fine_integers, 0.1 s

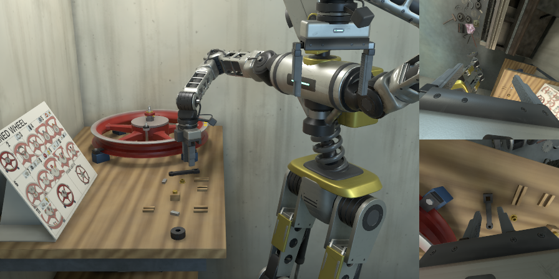R 290 -345 48, 0 0 -100, 6 100 0, 36. L 340 350 433, 0 0 -100, 89 -46 0, 110. Base. Camera 930 961 616, -46 -83 -32, -87 49 -1
29024,-34503,4834,-1011,-31394,45,3584,34010,35040,43294,26842,16275,-51,11000,0,0,0

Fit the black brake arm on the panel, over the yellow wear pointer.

29142,-34581,3734,-2243,-31329,44,3184,34009,35043,43294,26842,16275,-53,11000,9,0,1
